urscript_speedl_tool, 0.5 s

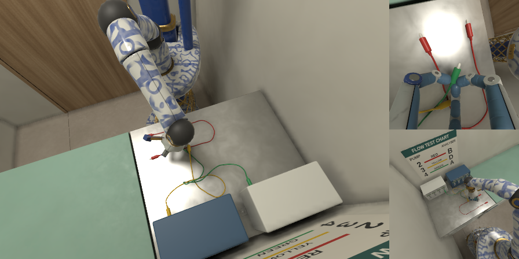R -121 696 272, -26 94 25, 50 -9 86, 6, tips 0 -15 132, 8 8 131, -5 6 131. Base. Camera 731, -4 90 43, 100 4 0

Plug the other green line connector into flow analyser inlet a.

speedl(in_tool([0.033, -0.106, -0.029, 0.12, 0.03, -0.24]), a=5)
rq_move(255)
set_thumb([0.000, 0.000, 0.000])
set_index([0.000, 0.000, 0.000])
set_middle([0.000, 0.000, 0.000])
set_base([0.000, 0.000, 0.000])
